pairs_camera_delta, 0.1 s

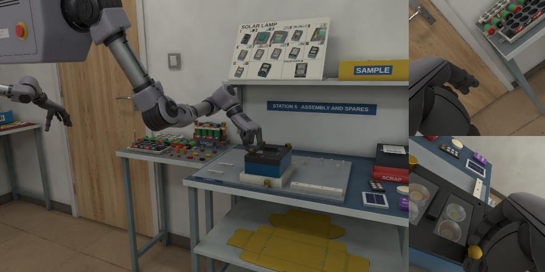R 174 47 1158, 3 97 25, 78 13 -62, 15, tips 15 34 124, 22 63 125, 5 63 125, -12 42 56, -28 40 51. L -681 -44 1440, 3 97 24, -48 22 -85, 96, tips 15 12 123, 26 -105 124, 5 -106 125, -16 -106 122, -40 -102 103. Base. Camera 451, -3 -97 -23

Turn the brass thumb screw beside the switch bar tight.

R: position x=+0 y=-1 z=-1 rotation rx=+0.1 ry=+20.8 rz=+5.2 grip=+1 thumb thumb_x=+0 thumb_y=-1 thumb_z=+0 index index_x=+0 index_y=+1 index_z=+0 middle middle_x=+0 middle_y=+1 middle_z=+0 ring ring_x=+0 ring_y=+0 ring_z=+0 little little_x=+0 little_y=+0 little_z=+1 | L: position x=+1 y=+1 z=-1 rotation rx=-0.1 ry=+0.0 rz=-0.1 thumb thumb_x=+0 thumb_y=+0 thumb_z=+0 | base forward=+0 left=+0 turn_left=+0.0
